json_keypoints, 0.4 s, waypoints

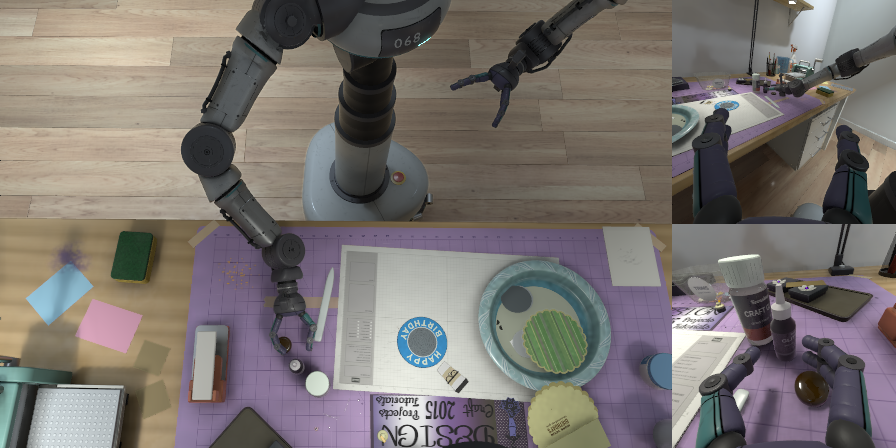R 455 -389 39, 91 -32 -26, -33 -94 0, 34, tips 0 -26 96, 8 20 96, -8 20 96. L 232 85 180, 31 -95 -7, -95 -31 3, 83, tips 0 50 96, 8 -49 97, -8 -49 97. Camera 580 -367 979, -30 15 -94, 45 90 0
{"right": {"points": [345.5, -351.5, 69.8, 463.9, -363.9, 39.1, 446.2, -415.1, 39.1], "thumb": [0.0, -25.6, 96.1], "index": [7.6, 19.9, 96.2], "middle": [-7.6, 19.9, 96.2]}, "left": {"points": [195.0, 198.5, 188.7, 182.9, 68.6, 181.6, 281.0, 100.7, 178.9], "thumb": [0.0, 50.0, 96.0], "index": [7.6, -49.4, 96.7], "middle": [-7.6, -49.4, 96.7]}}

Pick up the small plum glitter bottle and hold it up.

{"right": {"points": [372.4, -360.6, 59.1, 491.6, -370.8, 28.3, 472.4, -426.3, 28.3], "thumb": [0.0, -25.4, 96.7], "index": [7.6, 24.7, 97.0], "middle": [-7.6, 24.7, 97.0]}, "left": {"points": [195.0, 198.5, 188.6, 182.9, 68.6, 181.5, 281.0, 100.7, 178.8]}}
